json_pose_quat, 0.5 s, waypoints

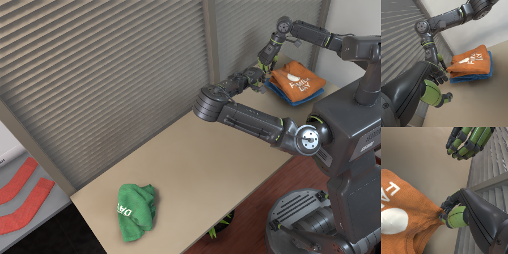R 543 -54 98, 2 -15 -99, -9 98 -15, 1, tips 16 41 124, 22 56 125, 5 56 125, -12 51 122, -28 52 109. L 444 82 164, 7 -34 -94, -48 81 -33, 31, tips 14 -24 124, 21 -69 125, 4 -70 125, -13 -70 122, -28 -72 109. Base. Camera -395 748 1290, 57 -22 -79, -49 -87 -12
{"right": {"position": [0.543, -0.054, 0.098], "rotation": [0.006, -0.046, 0.996, -0.074], "gripper": 0.001, "thumb": [0.016, 0.041, 0.124], "index": [0.022, 0.056, 0.125], "middle": [0.005, 0.056, 0.125], "ring": [-0.012, 0.051, 0.122], "little": [-0.028, 0.052, 0.109]}, "left": {"position": [0.444, 0.082, 0.164], "rotation": [0.010, 0.252, -0.951, 0.179], "gripper": 0.031, "thumb": [0.014, -0.024, 0.124], "index": [0.021, -0.069, 0.125], "middle": [0.004, -0.070, 0.125], "ring": [-0.013, -0.070, 0.122], "little": [-0.028, -0.072, 0.109]}, "base": [0.000, 0.000, 0.000]}

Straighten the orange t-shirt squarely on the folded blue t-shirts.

{"right": {"position": [0.548, -0.051, 0.073], "rotation": [0.015, -0.046, 0.992, -0.117], "gripper": 0.000, "thumb": [0.019, 0.068, 0.110], "index": [0.020, 0.040, 0.119], "middle": [0.005, 0.049, 0.122]}, "left": {"position": [0.444, 0.082, 0.163], "thumb": [0.015, -0.024, 0.124]}}
